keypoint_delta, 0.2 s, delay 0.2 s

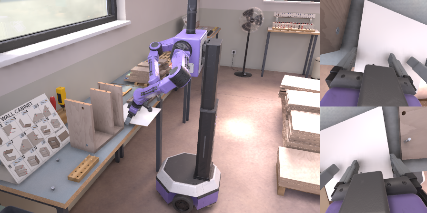R -121 835 1791, -46 89 1, 34 17 93, 94. L -181 833 1618, -37 88 29, 32 -17 93, 94. Base. Camera 1663, 0 42 91, 100 -1 0

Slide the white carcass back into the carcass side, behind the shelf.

R500500496498494490495504489 L503503505505494508503503511 B500500500
